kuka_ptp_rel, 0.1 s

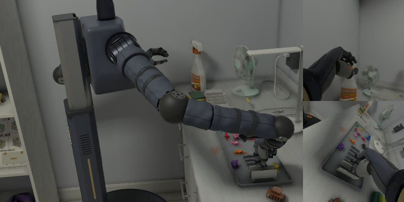R joints 27 73 -37 64 118 -79 -100, 427 -535 46, 0 0 -100, 25 97 0, 0, tips 15 41 124, 24 54 125, 6 54 125, -10 40 63, -21 39 56. L joints -50 20 8 137 24 27 27, 354 242 231, 89 -43 -13, -32 -40 -86, 15, tips 15 -32 124, 21 -62 125, 4 -62 125, -13 -62 121, -28 -64 109. Torso joints 661. Base. Camera -164 -1438 753, 23 89 -39, 96 -28 -8

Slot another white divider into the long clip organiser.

R: PTP_REL {A1 0.06, A2 0.61, A3 0.26, A4 0.72, A5 0.21, A6 -0.26, A7 0.57}
R: SET_little({little_x -0.5, little_y 0.3, little_z -1.0})
L: GRIP(14.7)
